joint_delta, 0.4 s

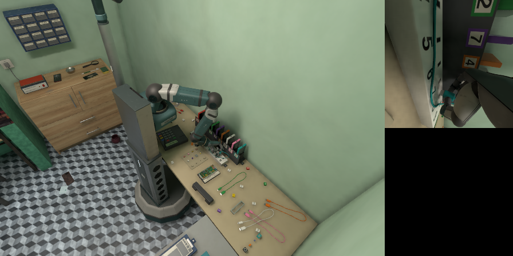R joints 52 85 117 -87 -62, 311 -362 49, -5 -80 -60, 99 -13 8, 2, tips 17 34 106, 18 59 108, 6 45 62. Torso joints 806. Base. Camera -452 -838 1249, 48 49 -73, 73 -69 1

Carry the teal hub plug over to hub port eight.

R500495506501501498t503518490i504484490m500500500 B500500500
